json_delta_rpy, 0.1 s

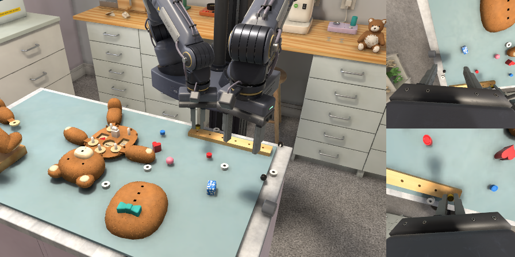R 375 141 50, 0 1 -100, 50 -87 -1, 14. L 558 361 184, 0 0 -100, -11 -99 0, 63. Base. Camera 1127 583 625, -71 -43 -56, -52 85 0

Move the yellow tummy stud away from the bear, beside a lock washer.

{"right": {"position": {"x": 0.3, "y": 0.0, "z": -3.2}, "grip": 0.00}}
